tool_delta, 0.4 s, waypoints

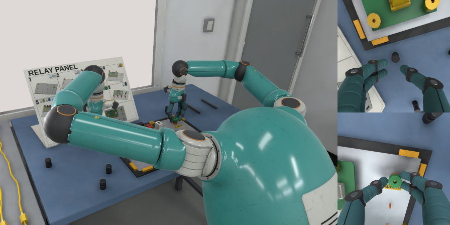R 75 586 1085, -1 100 -1, 68 1 73, 24, tips 0 -20 146, 12 21 146, -12 20 146. L -229 562 871, 0 100 1, 28 1 -96, 24, tips 0 22 146, 12 -20 146, -12 -20 147. Base. Camera 623, 4 46 89, 100 -8 0

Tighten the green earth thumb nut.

R500500499500500500505t500496500i500501501m500502500 L500500500500500500499t500500500i500500500m500500500 B500500500
